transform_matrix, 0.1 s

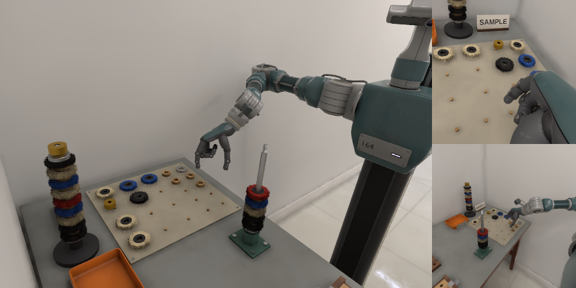R 438 -322 114, 26 33 -91, 77 -64 -1, 47, tips 15 4 124, 15 89 125, 6 43 74, -10 40 66, -22 39 59. Base. Camera 922 235 535, -60 -68 -43, -77 64 8
matrix: 0.585 0.768 0.259 0.438 0.695 -0.640 0.327 -0.322 0.417 -0.011 -0.909 0.114; gripper: 0.047; thumb: 0.015 0.004 0.124; index: 0.015 0.089 0.125; middle: 0.006 0.043 0.074; ring: -0.010 0.040 0.066; little: -0.022 0.039 0.059
base: 0.000 0.000 0.000

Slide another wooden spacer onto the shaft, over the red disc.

matrix: 0.586 0.767 0.262 0.432 0.694 -0.642 0.326 -0.365 0.418 -0.010 -0.908 0.092; little: -0.021 0.039 0.060
